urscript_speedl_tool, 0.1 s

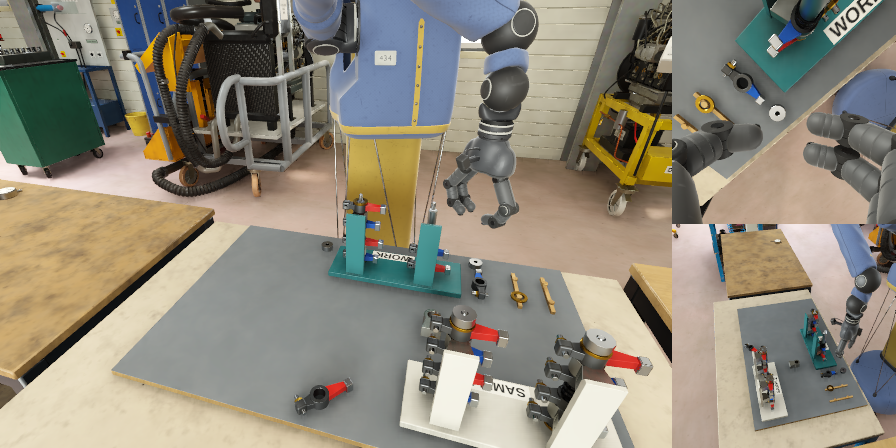R 297 376 659, -1 100 1, -46 -1 89, 37, tips 0 -30 158, 15 29 160, -15 29 160. Base. Camera 525, -1 51 86, 100 1 0

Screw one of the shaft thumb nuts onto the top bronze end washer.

speedl(in_tool([-0.061, -0.038, 0.221, 0.02, -0.03, -0.71]), a=5)
rq_move(193)
set_thumb([0.000, 0.000, 0.000])
set_index([0.000, 0.000, 0.000])
set_middle([0.000, 0.000, 0.000])
set_base([0.000, 0.000, 0.00])
